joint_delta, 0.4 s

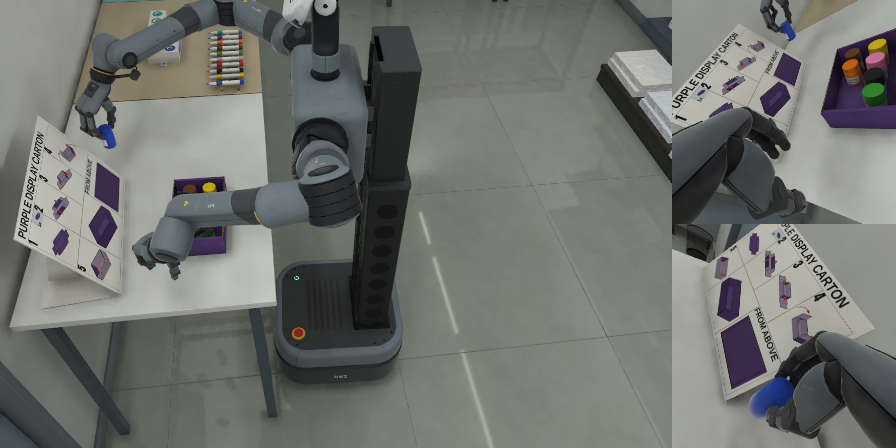R joints 74 64 -70 94 97 -51 -8, 659 -150 969, 1 -1 -100, 62 78 0, 28, tips 16 22 123, 25 68 125, 6 65 124, -14 43 56. L joints 25 125 -37 134 132 -27 -33, 437 322 951, 1 -1 -100, -73 69 -1, 52, tips 16 -12 124, 27 -81 125, 6 -81 124, -13 -40 66. Torso joints 615. Base. Camera 119 1104 1989, -6 -65 -76, -100 7 2

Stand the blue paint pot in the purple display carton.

R494578468738361541731485t502518496i499491498m500493497r500500500 L498499500501497502502501t500500500i500500500r500500500 T501 B500500500
